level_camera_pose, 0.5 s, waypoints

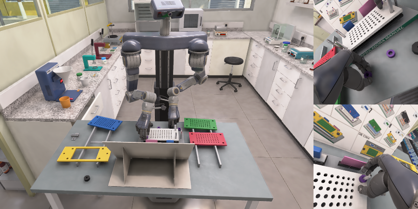R -76 784 911, 3 100 -2, -37 -1 -93, 34, tips 14 21 125, 24 69 125, 6 70 125, -10 40 66, -21 39 59. L 86 839 1080, 0 100 0, 3 0 100, 13, tips 15 -31 125, 24 -57 126, 6 -60 125, -10 -40 59, -21 -39 53. Base. Camera 854, -1 52 85, 100 2 0
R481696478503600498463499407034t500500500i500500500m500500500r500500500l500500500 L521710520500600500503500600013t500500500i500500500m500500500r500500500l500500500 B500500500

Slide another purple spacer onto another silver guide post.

R475682482502600499479500402032t501502499i500501500 L521706520500600500503500600000t502487496i499506498m500505498r499498498l500498498
